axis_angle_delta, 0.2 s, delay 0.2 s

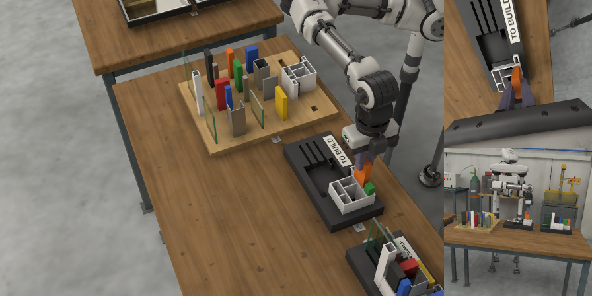R 616 222 117, 0 -1 -100, -99 13 0, 14. Base. Camera 1192 811 1071, -25 -62 -74, -89 45 -8

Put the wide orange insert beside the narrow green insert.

position: 0.0 0.0 -1.1; gripper: 0.0
